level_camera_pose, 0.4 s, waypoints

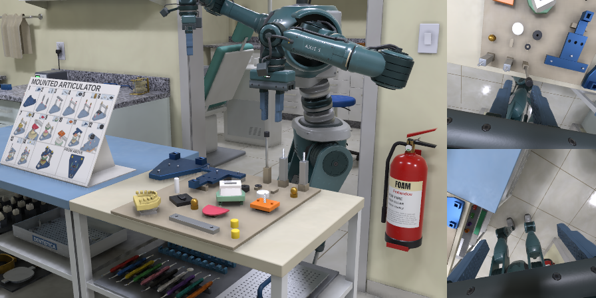R -121 141 1826, 0 100 0, -8 0 100, 110. L 121 275 1318, -1 100 1, -81 -1 58, 30. Base. Camera 1332, 0 26 96, 100 2 0
R470535707500600500492500600110 L530569579499600501419499558030 B500500500

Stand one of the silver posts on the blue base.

L538583576500600501419500558031
